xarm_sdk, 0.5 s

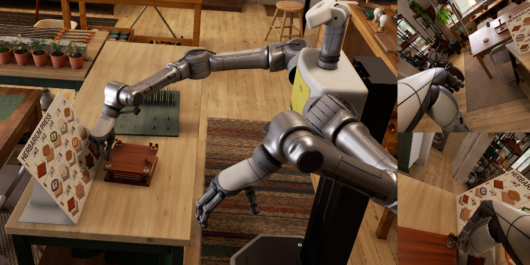R 789 34 107, 0 0 -100, 49 87 0, 0, tips 17 42 134, 18 56 135, 7 48 68, -11 47 60. L 403 615 408, 0 -1 -100, -97 -26 0, 104, tips 9 10 133, 25 -112 135, 6 -113 135, -11 -113 131. Base. Camera 507 1358 1107, -3 -83 -55, -100 0 6
right.set_servo_cartesian([789.1, 33.7, 106.5, -180.0, -0.3, 150.9])
right.set_gripper_position(0)
right.move_thumb(17.1, 41.6, 134.1)
right.move_index(17.9, 56.2, 135.1)
right.move_middle(6.6, 48.4, 67.8)
right.move_ring(-10.8, 47.0, 60.3)
left.set_servo_cartesian([403.3, 614.9, 407.9, 179.8, -0.3, -74.8])
left.set_gripper_position(850)
left.move_thumb(8.8, 9.9, 133.1)
left.move_index(24.9, -112.4, 134.9)
left.move_middle(6.5, -112.6, 135.3)
left.move_ring(-11.4, -113.2, 131.3)
base.move(0.0, 0.0, 0.0)

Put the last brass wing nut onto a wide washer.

right.set_servo_cartesian([789.6, 33.8, 102.4, -180.2, 0.3, 150.9])
right.move_thumb(15.1, 53.7, 130.0)
right.move_index(19.9, 44.1, 130.3)
right.move_middle(6.6, 47.8, 68.0)
right.move_ring(-10.8, 47.1, 60.3)
left.set_servo_cartesian([403.1, 614.6, 408.2, 179.9, -0.2, -74.9])
base.move(0.1, 0.0, 0.0)
